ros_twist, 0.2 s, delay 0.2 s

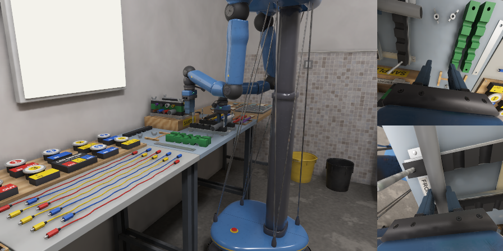R 276 -79 51, 0 0 -100, 100 0 0, 31. L 389 134 160, 0 0 -100, 0 100 0, 42. Base. Camera -431 1504 456, 50 -83 -23, -86 -52 -1

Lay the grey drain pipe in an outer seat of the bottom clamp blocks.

right_twist: {linear: {x: 0.000, y: 0.000, z: 0.000}, angular: {x: 0.00, y: 0.00, z: 0.00}}
right_gripper: {position: 0.044}
left_twist: {linear: {x: 0.000, y: 0.000, z: 0.000}, angular: {x: 0.00, y: 0.00, z: 0.00}}
left_gripper: {position: 0.042}
cmd_vel: {linear: {x: 0.000, y: 0.000}, angular: {z: 0.00}}
